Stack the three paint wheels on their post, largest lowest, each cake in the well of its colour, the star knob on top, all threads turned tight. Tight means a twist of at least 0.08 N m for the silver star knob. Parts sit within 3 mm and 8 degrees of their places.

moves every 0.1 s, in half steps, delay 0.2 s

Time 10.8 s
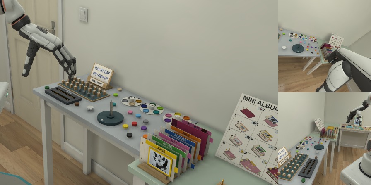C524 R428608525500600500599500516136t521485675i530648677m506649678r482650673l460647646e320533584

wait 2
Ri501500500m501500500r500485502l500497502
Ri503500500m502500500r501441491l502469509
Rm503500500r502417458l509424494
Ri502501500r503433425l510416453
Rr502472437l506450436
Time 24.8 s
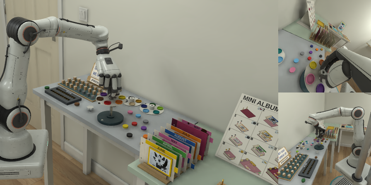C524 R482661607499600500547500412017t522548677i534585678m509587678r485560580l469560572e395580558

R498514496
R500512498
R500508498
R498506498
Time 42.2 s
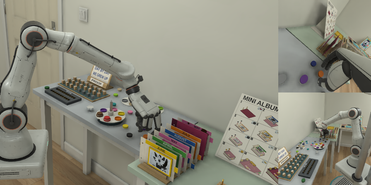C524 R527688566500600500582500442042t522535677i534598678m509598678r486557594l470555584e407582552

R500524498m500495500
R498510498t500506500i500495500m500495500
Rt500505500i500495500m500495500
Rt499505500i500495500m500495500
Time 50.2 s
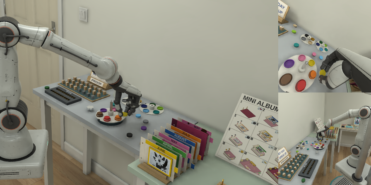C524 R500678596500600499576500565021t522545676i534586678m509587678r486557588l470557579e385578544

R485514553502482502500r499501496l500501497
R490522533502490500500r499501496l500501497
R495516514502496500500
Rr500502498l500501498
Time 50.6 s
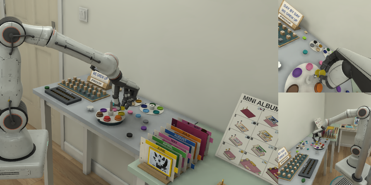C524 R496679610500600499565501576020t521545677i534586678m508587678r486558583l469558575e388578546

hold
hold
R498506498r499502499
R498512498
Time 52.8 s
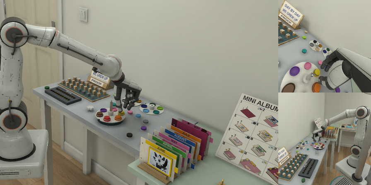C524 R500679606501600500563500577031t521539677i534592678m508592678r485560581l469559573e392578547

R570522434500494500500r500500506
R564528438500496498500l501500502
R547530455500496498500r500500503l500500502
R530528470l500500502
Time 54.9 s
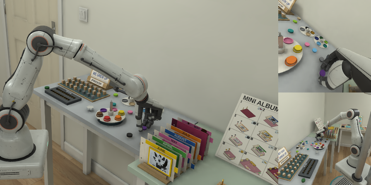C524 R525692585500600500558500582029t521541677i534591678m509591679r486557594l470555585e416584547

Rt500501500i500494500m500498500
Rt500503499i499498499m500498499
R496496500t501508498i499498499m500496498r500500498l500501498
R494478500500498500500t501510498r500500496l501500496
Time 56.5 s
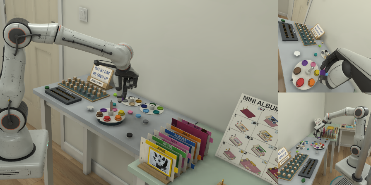C524 R492662605502600499512500599020t521545677i534586678m509586678r486559581l469559573e395579546

R428536542500468504500
R448568531500478504500
R467584518502486502500
R482578507
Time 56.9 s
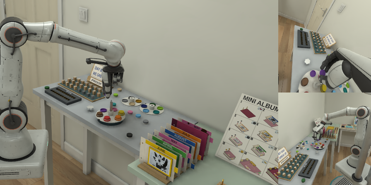C524 R475665614501600499487501599020t521545677i534586678m509586678r485560580l469560572e390578546

R492556502502498502500
R496528500
hold
R500498498
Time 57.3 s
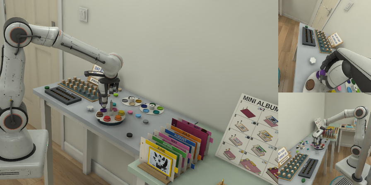C524 R472680616500600500483500599020t521545677i534586678m509586678r485560580l469560572e393579548

hold
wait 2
R498506498
R498512498
R500514500
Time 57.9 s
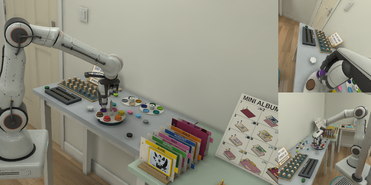C524 R472681616500600500483500599020t521545677i534586678m509586678r485560580l469560572e394579548

R500512500
R500510498
R500506498
hold
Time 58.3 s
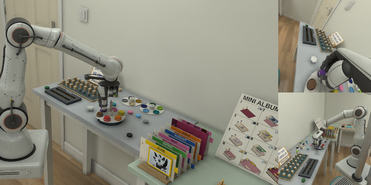C524 R472684617500600500483500599020t521545677i534586678m509586678r485560580l469560572e395579549

R498500498
hold
hold
Rt500506499i499497499m500497499
R500496500t500502500i500499500m500499500
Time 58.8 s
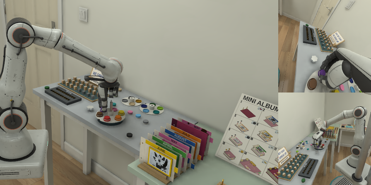C524 R472685616500600500483500599020t521545677i534586678m509586678r485560580l469560572e395579549

Rt500499500i500501500m500501500
R498492498i500502500m500501500
R500472498t500498500i500502500m500502500
R502446500t500498500i500503500m500503500
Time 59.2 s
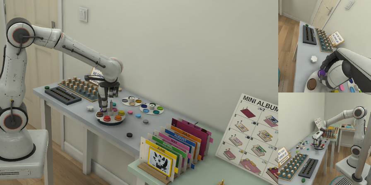C524 R472684617500600500483500599022t521543677i534587678m509587678r485560580l469560572e396579549

R508422500500504500500t500495500i500506500m500507500r500499502l500499502
R518412503500508500500t500492500i500509500m500510500r501496504
R539418508500516500500r500498508l500498505
R561440512498526500500r500499506l502497508
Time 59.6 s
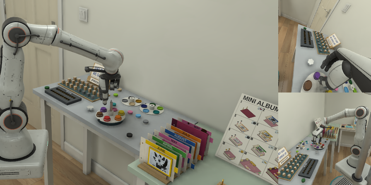C524 R473671617500600500485500599032t521540677i534592678m509593678r486559581l468559573e392578547

R575486516498532500500r500500504
R579528517500534500500r500500503l500501504
R579556517502536500500t501500500r500500503l500500503
R575568518502534498500r500500503
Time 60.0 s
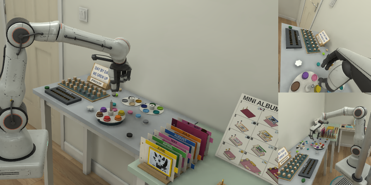C524 R487663620500600499505501600043t521535677i534598678m509599678r486557588l470556581e396579549

R569576514502530496500r500500503
R557576511502526496500r500500503l501499501
R536566506500518496500
R518554503500508496500
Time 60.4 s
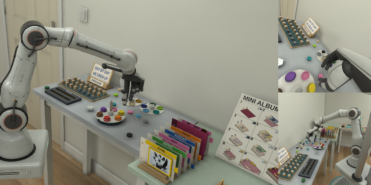C524 R503678624498600500529501596043t521534677i534598678m509599678r486557592l469556584e407582553

R506530500
R500510498502502496500
hold
hold
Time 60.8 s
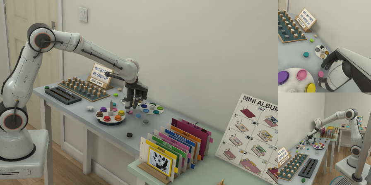C524 R507687625499600500534501594043t521534677i534598678m509599678r486557594l470555584e413584556

R498514500t500504500i500496500m500496500
R498526500t500506500i500494500m500494500
R498522498i500494500m500494500
R498510498t500505500i500494500m500494500
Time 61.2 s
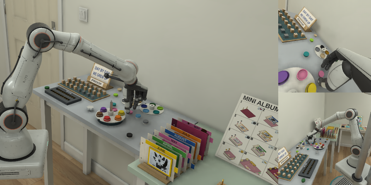C524 R507689625500600500535500594038t522537677i534596678m509596678r486557594l470555584e413584556

Rt500505500i500494500m500494500
Rt500505500i500494500m500494500
Rt500505500i500494500m500494500
Rt500500499i500493499m500499499
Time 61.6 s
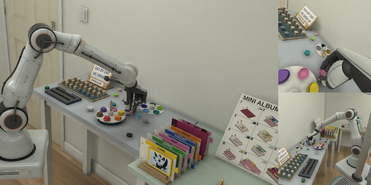C524 R507692625500600500535500594023t522543677i534587678m509588679r486557594l470555584e414584556

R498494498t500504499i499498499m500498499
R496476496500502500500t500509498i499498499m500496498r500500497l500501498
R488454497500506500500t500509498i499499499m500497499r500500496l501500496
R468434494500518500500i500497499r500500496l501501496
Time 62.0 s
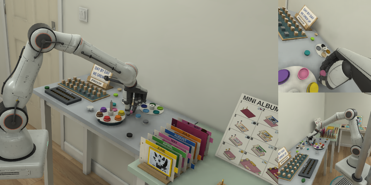C524 R507691625500600500535500594021t522543677i534584678m509586678r486557594l470555584e414584556

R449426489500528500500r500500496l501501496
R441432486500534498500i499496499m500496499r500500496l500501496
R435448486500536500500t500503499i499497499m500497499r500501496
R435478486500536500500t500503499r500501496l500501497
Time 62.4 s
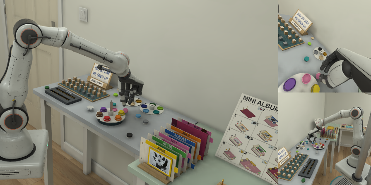C524 R499677624500600500549499587012t522550675i534582678m509584677r486557588l470557579e401580552

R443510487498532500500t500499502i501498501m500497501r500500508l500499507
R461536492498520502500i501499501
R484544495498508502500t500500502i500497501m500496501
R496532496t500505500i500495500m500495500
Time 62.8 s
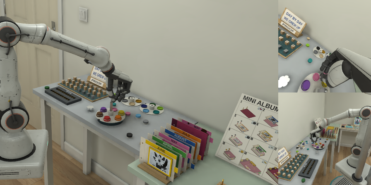C524 R486675621501600501570499572008t521551676i534580678m509581678r486557590l470556581e383578544

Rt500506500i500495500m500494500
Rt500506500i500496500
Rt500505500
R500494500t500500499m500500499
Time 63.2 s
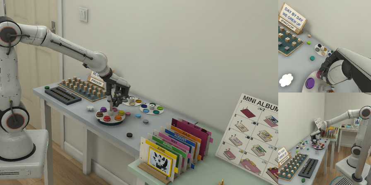C524 R485681620500600500571500570000t522556677i534575678m509574678r486557594l470556584e383578544

R500472500500498500500t500494500i500505500m501506500
R502448498500496500500t500484500i502515501m501517500
R512432497500486500500t500480500i501524501m500517499
R520432497500474500500t500484500i499515500m500517500
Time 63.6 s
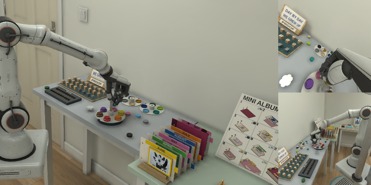C524 R485677621500600500570500571002t522554677i534576678m509578678r486557594l470556584e383578544

R526456498500466500500i499509499
R528486498500464500500
R528508498500464502500
R528518496502462502500
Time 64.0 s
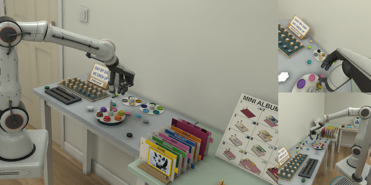C524 R490665621501600499555500584041t522535677i534596678m509597678r486557594l470556584e384578544

R528524496502464502500
R528528496500464500500
R528532498500464500500
R528536498500464500500
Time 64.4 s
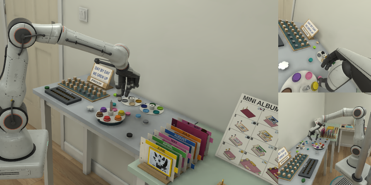C524 R496669620500600500529500596042t522535677i534598678m509598678r486557594l470556584e397579549

R528544498500464500500
R524552497500466500500
R518554497500476502500
R510548497502486500500
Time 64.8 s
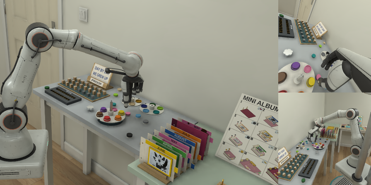C524 R502679621501600500501500600042t522535677i534598678m509598678r486557594l470556584e412583554

R502528498
R498508498
hold
hold
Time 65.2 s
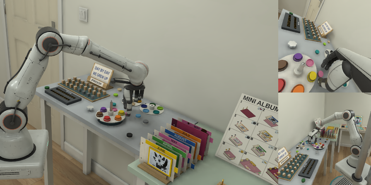C524 R504687620500600500492500600042t522535677i534598678m509598678r486557594l470556584e421587556

R498512498t500505500i500496500m500497500
R498524498t500507500i500494500m500495500
R498522498t500506500i500494500m500495500
R500510498500500500500t500505500i500494500m500495500
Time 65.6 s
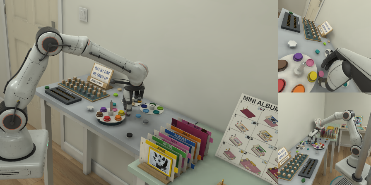C524 R504689620500600500492500600037t522537677i534595678m509596678r486557594l470556584e421587556

R498502498t500505500i500494500m500495500
Rt500505500i500494500m500495500
Rt500505500i500493500m500495500
Rt500500499i499499500m500494500
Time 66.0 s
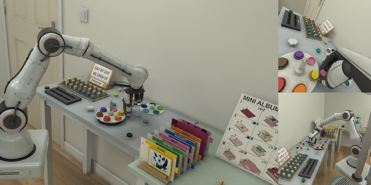C524 R504692620500600500492500600023t522544677i534588679m509589678r486557594l470556584e422588557

R498494498t500504499i499497499m500499499
R498476498500502500500t500509497i499496498m499499498r500500498l501500498
R494454498500506500500t500509498r500500496l501500496
R486436499500516500500t501508498m500498499r500500496
